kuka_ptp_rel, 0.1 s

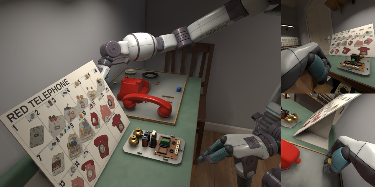R joints 55 41 -36 74 72 -56 -32, 815 -339 37, 4 4 -100, 77 64 6, 21, tips 21 29 154, 22 87 155, 9 54 93. L joints -2 14 -8 121 -4 -24 42, 579 148 45, 61 -37 -70, -79 -24 -57, 0, tips 29 -54 100, 26 -59 153, 8 -54 93. Torso joints 523. Base. Camera 924 523 503, -31 -84 -44, -94 34 1

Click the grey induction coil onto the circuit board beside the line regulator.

R: GRIP(10.2)
